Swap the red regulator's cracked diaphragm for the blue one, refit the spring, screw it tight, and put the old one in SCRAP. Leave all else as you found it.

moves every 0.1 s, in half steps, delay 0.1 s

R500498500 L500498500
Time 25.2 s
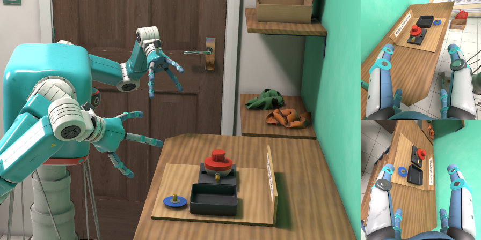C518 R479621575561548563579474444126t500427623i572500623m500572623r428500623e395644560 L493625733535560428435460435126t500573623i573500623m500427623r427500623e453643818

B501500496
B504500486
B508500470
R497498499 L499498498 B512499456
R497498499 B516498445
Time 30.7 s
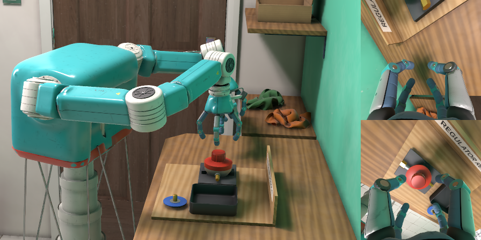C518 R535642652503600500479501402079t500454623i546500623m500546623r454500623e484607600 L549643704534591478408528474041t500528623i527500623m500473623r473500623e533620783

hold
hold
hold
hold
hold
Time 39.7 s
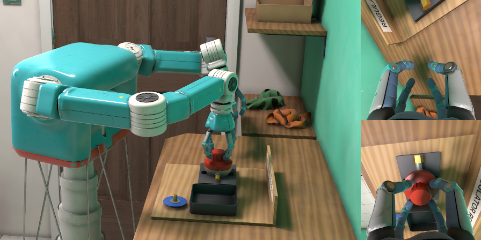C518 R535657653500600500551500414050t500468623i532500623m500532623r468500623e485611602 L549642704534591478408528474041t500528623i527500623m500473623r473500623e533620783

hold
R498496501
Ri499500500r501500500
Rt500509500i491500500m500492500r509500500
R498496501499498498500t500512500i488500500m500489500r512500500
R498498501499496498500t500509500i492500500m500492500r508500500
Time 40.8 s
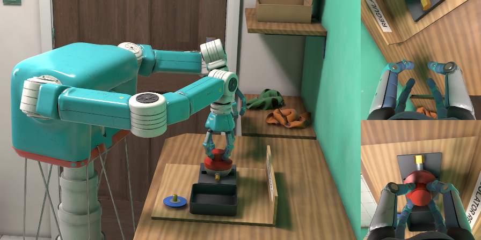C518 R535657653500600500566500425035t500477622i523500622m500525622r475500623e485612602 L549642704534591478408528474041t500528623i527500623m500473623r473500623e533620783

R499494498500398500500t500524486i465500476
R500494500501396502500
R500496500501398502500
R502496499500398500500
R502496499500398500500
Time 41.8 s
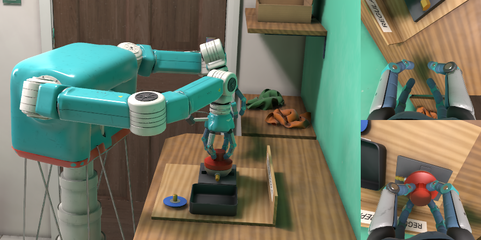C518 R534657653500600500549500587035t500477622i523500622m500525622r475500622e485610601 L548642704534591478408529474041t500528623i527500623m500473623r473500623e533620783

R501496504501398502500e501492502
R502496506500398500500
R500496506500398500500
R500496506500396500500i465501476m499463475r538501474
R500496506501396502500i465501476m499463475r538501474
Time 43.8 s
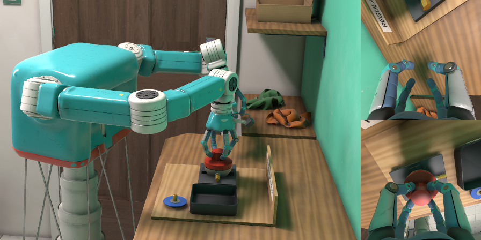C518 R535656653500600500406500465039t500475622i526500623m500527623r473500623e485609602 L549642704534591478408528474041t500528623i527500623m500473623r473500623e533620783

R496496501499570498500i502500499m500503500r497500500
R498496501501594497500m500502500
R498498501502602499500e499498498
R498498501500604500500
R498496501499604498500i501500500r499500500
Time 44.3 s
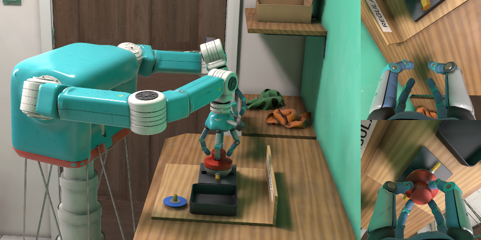C518 R535656653500600501403500526045t500472622i529500622m500530623r470500623e485610601 L549642704534591478408528474041t500528623i527500623m500473623r473500623e533620783

R498498501499602498500t500498500i503500500m500501500
R497498499500602500500t500498501i503500501r499500500
R498498501500602500500t500498501r499500500e501496502
R498496501499602498500t500498501
R498496501499602498500m500501500r499500500
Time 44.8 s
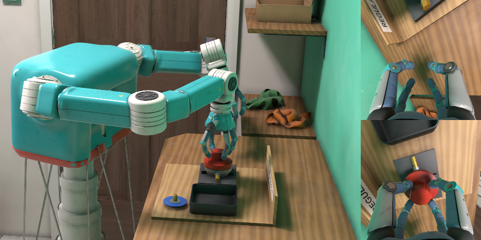C518 R534656653500600500467500594048t500470623i531500623m500531623r469500623e485610602 L549642704534591478408528474041t500528623i527500623m500473623r473500623e533620783

R498498501502602499500
R500498500502602499500t500499500
R500496500499602498500e500498500
R498496501499604498500
R498496501500602500500
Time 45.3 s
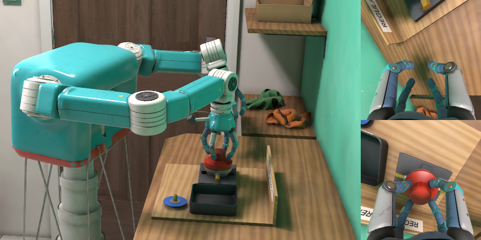C518 R535656653500600500558500581050t500468623i532500623m500532623r468500623e485610602 L549642704534591478408528474041t500528623i527500623m500473623r473500623e533620783

R498498501500602500500
R498498501499602498500e500498500
R498498501499602498500
R498496501501602497500
R498498501502604499500
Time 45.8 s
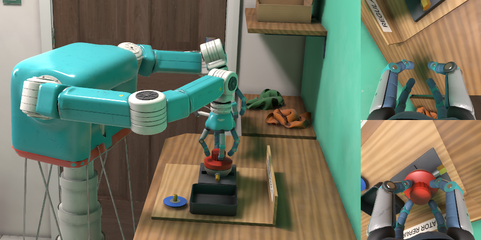C518 R535656653500600500600500500051t500468623i532500623m500532623r468500623e485610602 L549642704534591478408528474041t500528623i527500623m500473623r473500623e533620783

R498496501500604500500e500496500
R498498501499602498500
R498496501499600498500
R498496501500574500500
R498498501500534500500
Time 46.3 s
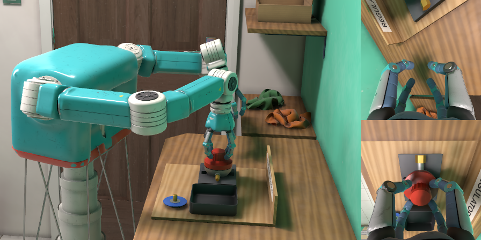C518 R535656653500600500557500418051t500468623i532500623m500532623r468500623e485610602 L548642704534591478408528474041t500528623i527500623m500473623r473500623e533620783

hold
hold
Rt500501500
R498496501t500509500i491500500m500491500r508500500
R498496501500498500500t500512500i488500500m500489500r511500500
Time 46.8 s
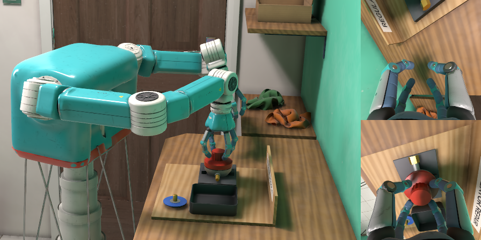C518 R535656653500600500544500410050t500468623i532500623m500532623r468500623e485611602 L549642704534591478408528474041t500528623i527500623m500473623r473500623e533620783

R498496501500496500500t500508500m500489500r511500500
R498496501500490500500t500508497i489500496m500489496r511500496
R498498501500456500500t500518490i475500486m500473486r526500486
R498498501500418500500t500528482i463500473m500462473r538500473
R498496501500402500500i463500473m500462473
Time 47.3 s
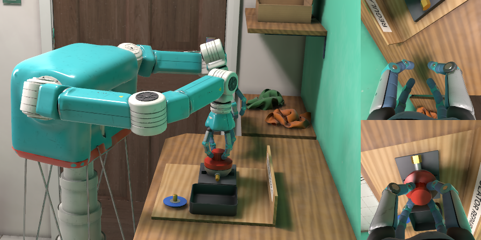C518 R535656653500600500557500418036t500476623i524500623m500525623r475500623e485611602 L549642704534591478408528474041t500528623i527500623m500473623r473500623e533620783

R498496501500398500500i464500474m500463474
R500496500501398502500i464500475e500490500
R500496500501396502500
R500496500500396500500
R501496502500398500500
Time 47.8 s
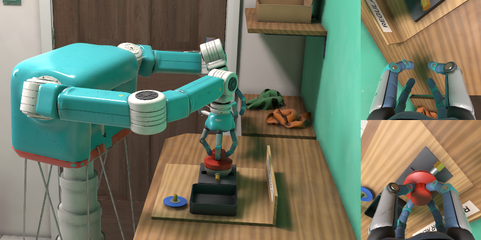C518 R534656653500600500600500498034t500477622i523500622m500524622r475500622e485610602 L548642704534591478408529474041t500528623i527500623m500473623r473500623e533620783

R501496502500398500500
R501496502500396500500
R501496502500398500500
R501496502499398503500
R501496502499398503500e502492506
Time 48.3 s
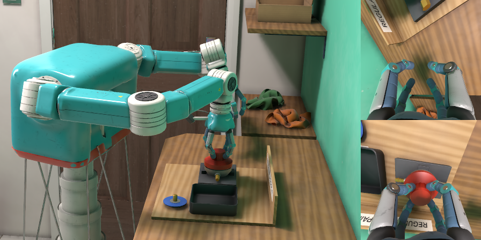C518 R534656653500600500559500581034t500477622i523500622m500524622r476500622e485610601 L548642704534591478408528474041t500528623i527500623m500473623r473500623e533620783

R499496503500396500500
R499496503500396500500
R499496504500398500500
R499496504500398500500
R499496504501398502500
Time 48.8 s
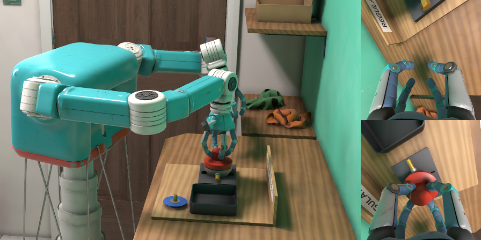C518 R534656653500600500468500595034t500477622i523500622m500524622r476500622e485610601 L549642704534591478408528474041t500528623i527500623m500473623r473500623e533620783

R499496504499396503500
R499496504500398500500e500494500
R497496503500398500500
R497496503500398500500
R497496503500396500500
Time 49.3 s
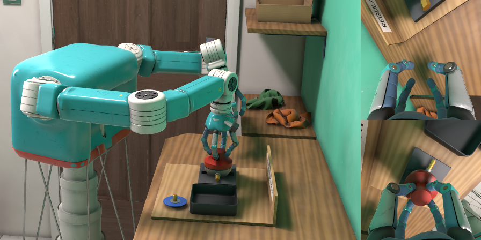C518 R535656653500600500404500529034t500477622i523500622m500524622r476500622e485609601 L548642704534591478408528474041t500528623i527500623m500473623r473500623e533620783

R497496503500404500500
R497498503498440501500
R497498503500478500500
R497498503500496500500
hold
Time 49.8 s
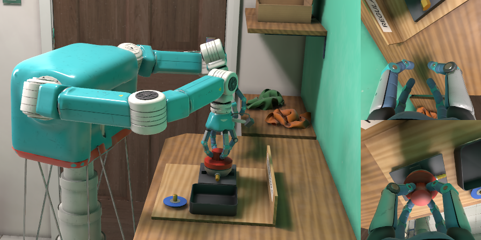C518 R535656653500600500407500464034t500477622i523500622m500524622r476500622e485610601 L549642704534591478408528474041t500528623i527500623m500473623r473500623e533620783

Rt500520489i471500483m500470483r529500483
R497496503500502500500t500507497i489500496m500489496r511500496
R497494503500504500500t500499500i501500500m500501500r499500500
Rt500498500i501500500m500502500r498500500
R497496503500510500500t500497500i502500500m500502500r497500500
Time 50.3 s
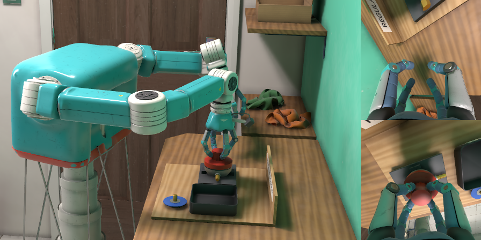C518 R535656653500600500406500465037t500475622i525500623m500526623r475500622e485610602 L549642704534591478408528474041t500528623i527500623m500473623r473500623e533620783

R498496501500546500500t500497500i503500500m500503500r497500500e500494500
R498496501499584498500t500495500i505500499m500505500r496500500
R498498501499602498500i505500499m500504500r496500500
R498498501500604500500t500497500i503500500
R499498498500606500500r498500501
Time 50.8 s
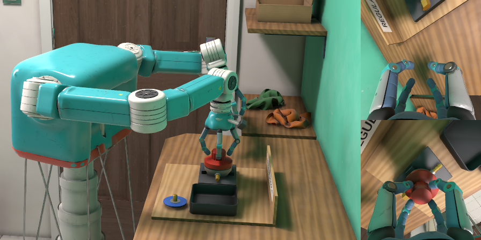C518 R535656654500600500401500517048t500470623i531500622m500531623r470500622e485609602 L548642704534591478408528474041t500528623i527500623m500473623r473500623e533620783

R497498499499604498500e499496498
R498498501499604498500
R498496501499606498500
R498496501500604500500
R498496501500604500500
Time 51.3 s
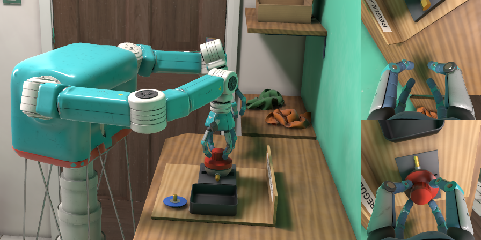C518 R535656653500600500459500591050t500469623i532500623m500532623r468500623e485609602 L548642704534591478408528474041t500528623i527500623m500473623r473500623e533620783

R498498501499606498500e500498500
R498498501499604498500
R498496501501604497500
R498498501501604497500
R498496501500604500500e501498502
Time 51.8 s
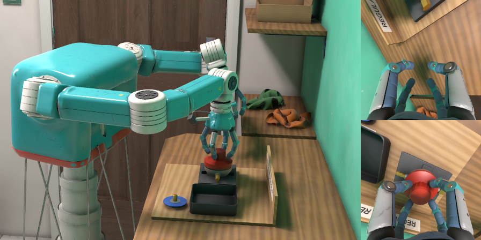C518 R535656653500600500553500584050t500469623i532500623m500532623r468500623e485610602 L549642704534591478408528474041t500528623i527500623m500473623r473500623e533620783

R498496501500606500500
R498496501499606498500
R498498501499604498500
R498498501502604499500e499498498
R498498501502604499500
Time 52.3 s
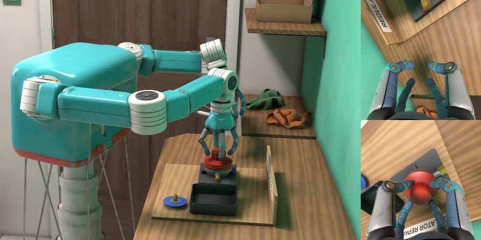C518 R535656653500600500600500502050t500469623i532500623m500532623r468500623e485610602 L549642704534591478408528474041t500528623i527500623m500473623r473500623e533620783

R498496501499604498500
R498498501499606498500
R498498501499604498500
R498496501500604500500e500498500
R498496501500606500500
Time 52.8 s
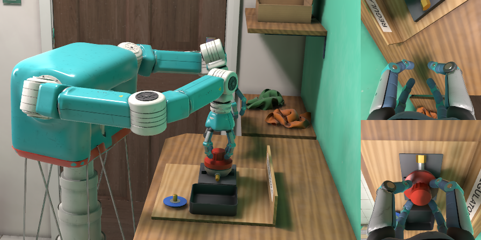C518 R535656653500600500558500418050t500469623i532500623m500532623r468500623e485610602 L549642704534591478408528474041t500528623i527500623m500473623r473500623e533620783

R498496501499598498500
R498496501499560498500
hold
R498498501500504500500
hold
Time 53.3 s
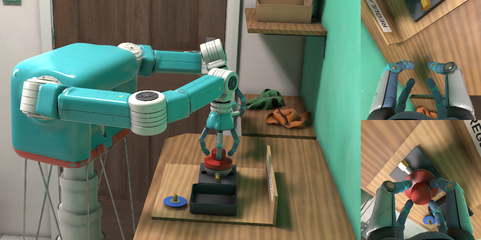C518 R535656653500600500495500400050t500469623i532500623m500532623r468500623e485610602 L548642704534591478408528474041t500528623i527500623m500473623r473500623e533620783

hold
R498498501500498500500t500503500i496500500m500496500r505500499
R498496501500496500500t500511500i489500500m500489500r512500499
Ri489500501m500489501r512500500
R498496501502490499500t500503500i495500499m500495499r506500499
